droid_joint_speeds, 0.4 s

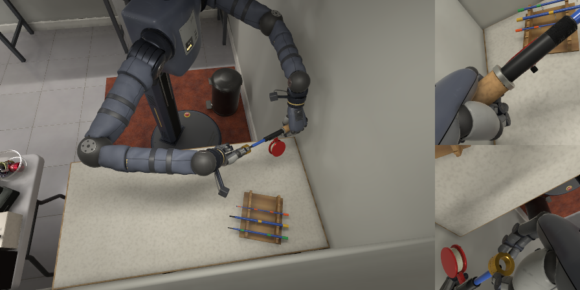R joints -19 82 16 111 -61 64 -32, 464 -327 266, 60 77 -20, -38 5 -93, 24, tips 15 25 124, 23 64 125, 6 65 125, -10 43 56, -22 42 51. L joints 80 -3 -82 58 78 -62 16, 583 -157 196, -20 2 -98, -66 73 15, 0, tips 14 -60 112, 21 -41 67, 4 -39 65, -10 -35 63, -20 -30 57. Torso joints 750. Base. Camera 495 -699 1032, -15 42 -90, 93 36 2

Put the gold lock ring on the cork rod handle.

[-0.23, 0.76, -0.30, 0.41, -0.57, -1.33, 0.26, 0.90, 0.000, 0.000, 0.000, 0.000, 0.000, 0.000, 0.000, 0.000, 0.000, 0.000, 0.000, 0.000, 0.000, 0.000, 0.000, 0.11, -0.10, -0.12, -0.20, 0.27, -0.12, -0.10, 1.00, 0.000, 0.000, 0.000, 0.000, 0.000, 0.000, 0.000, 0.000, 0.000, 0.000, 0.000, 0.000, 0.000, 0.000, 0.000, 0.000, 0.000, 0.000, 0.000]
